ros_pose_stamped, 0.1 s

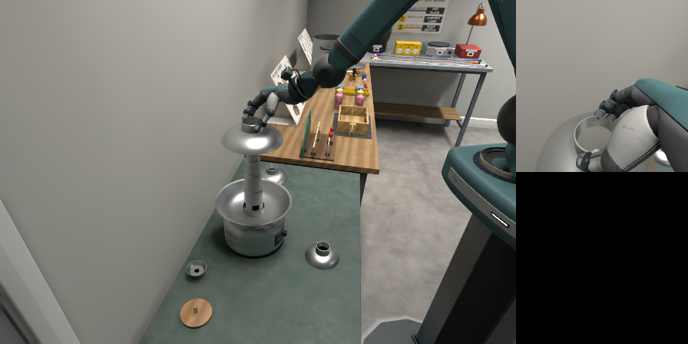R 558 -304 416, 62 16 -77, 26 -97 1, 51, tips 16 14 124, 24 79 125, 7 81 125. Base. Camera 653 494 785, -11 -83 -55, -99 14 -1
pose: {position: {x: 0.5576, y: -0.3039, z: 0.4164}, orientation: {x: -0.932, y: -0.124, z: -0.337, w: 0.041}}
gripper: {position: 0.0508}
thumb: {thumb_x: 0.0160, thumb_y: 0.0143, thumb_z: 0.1242}
index: {index_x: 0.0242, index_y: 0.0793, index_z: 0.1253}
middle: {middle_x: 0.0066, middle_y: 0.0808, middle_z: 0.1248}
base: {forward: 0.0000, left: 0.0000, turn_left: 0.000}

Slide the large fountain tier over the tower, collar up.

pose: {position: {x: 0.5577, y: -0.3039, z: 0.3837}, orientation: {x: -0.932, y: -0.122, z: -0.338, w: 0.042}}
gripper: {position: 0.0359}
thumb: {thumb_x: 0.0189, thumb_y: 0.0431, thumb_z: 0.1173}
index: {index_x: 0.0227, index_y: 0.0633, index_z: 0.1229}
middle: {middle_x: 0.0062, middle_y: 0.0670, middle_z: 0.1217}
base: {forward: 0.0001, left: 0.0000, turn_left: 0.000}
